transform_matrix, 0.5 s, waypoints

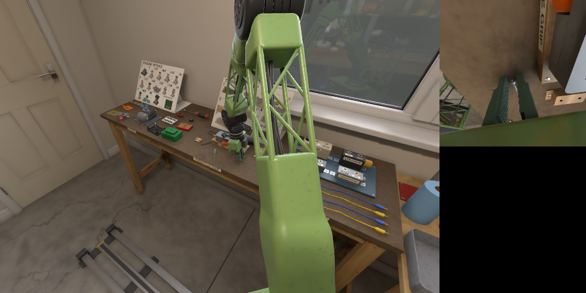R 712 -74 1, -12 -15 -98, 78 -63 0, 16. Head -12 38. Camera 24 177 652, 77 -16 -61, -21 -98 0
matrix: 0.615 0.779 -0.120 0.712 0.765 -0.627 -0.149 -0.074 -0.192 -0.001 -0.981 0.001; gripper: 0.016
head: -0.209 0.661

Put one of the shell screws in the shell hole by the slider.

matrix: 0.616 0.779 -0.120 0.712 0.765 -0.627 -0.149 -0.074 -0.191 0.000 -0.982 -0.003; gripper: 0.009
head: -0.211 0.661
